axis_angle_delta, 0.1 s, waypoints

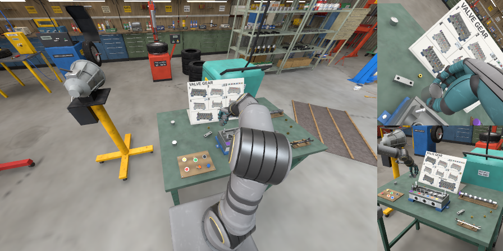R 470 -168 186, 0 0 -100, 100 0 0, 22, tips 12 22 104, 20 57 105, 5 56 105. Base. Camera 19 138 652, 70 -18 -70, -24 -97 0

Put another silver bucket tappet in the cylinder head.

position: -3.2 -5.8 -5.1; rotation: -0.33 0.70 -0.64 0.6; gripper: 0.8; thumb: 0.2 1.4 -0.4; index: -0.1 -0.7 -0.2; middle: 0.0 -0.8 -0.3
base: 0.0 0.1 0.0
